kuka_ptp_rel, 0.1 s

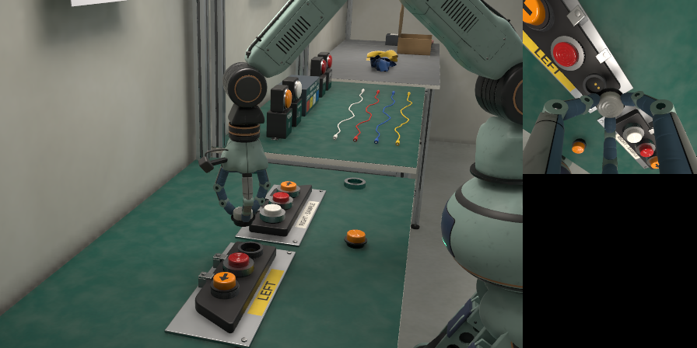R joints -24 36 96 -5 42 92, 471 213 905, 0 -1 -100, 43 -90 1, 33, tips 0 -25 146, 23 13 146, -20 12 145. Torso joints 291. Base. Camera 160 1222 1368, 25 -91 -34, -96 -27 1

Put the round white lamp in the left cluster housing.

PTP_REL {A1 -0.75, A2 -0.06, A3 0.21, A4 0.18, A5 0.21, A6 0.12}
GRIP(18.3)
SET_thumb({thumb_x 0.0, thumb_y -4.0, thumb_z 3.0})
SET_index({index_x 6.0, index_y 3.0, index_z 5.0})
SET_middle({middle_x -6.0, middle_y 4.0, middle_z 4.0})
